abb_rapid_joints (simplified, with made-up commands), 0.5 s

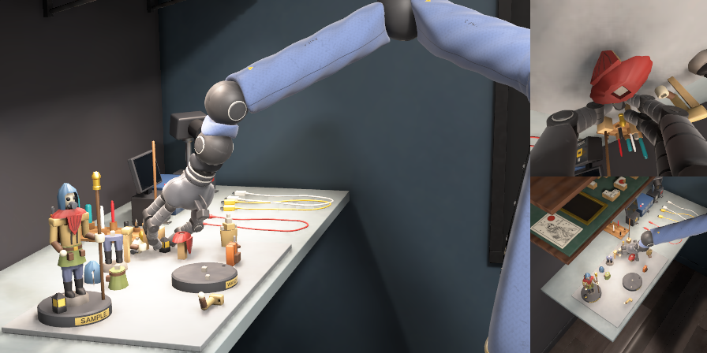R joints 110 26 -125 94 -52 -17 94, 990 -158 44, 57 -5 -82, 40 89 23, 19, tips 0 -21 177, 15 20 178, -15 20 178. Torso joints 580. Base. Camera -194 1239 548, 54 -82 -20, -84 -55 -2
MoveAbsJ [110.4,26.4,-124.9,93.6,-52.0,-16.9,93.7], v10, fine, tool0;
g_MoveTo 19.0;
Set_thumb [0.0,-21.3,176.7];
Set_index [15.2,20.2,178.1];
Set_middle [-15.2,20.2,178.1];
Set_torso [579.7];
Set_base [0.0,0.0,0.0];

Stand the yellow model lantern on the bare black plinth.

MoveAbsJ [110.2,26.5,-124.9,93.7,-51.7,-17.2,93.6], v10, fine, tool0;
g_MoveTo 12.4;
Set_thumb [0.0,-17.3,176.7];
Set_index [15.2,14.2,176.1];
Set_middle [-15.2,20.6,178.2];
Set_base [-0.1,0.1,0.0];
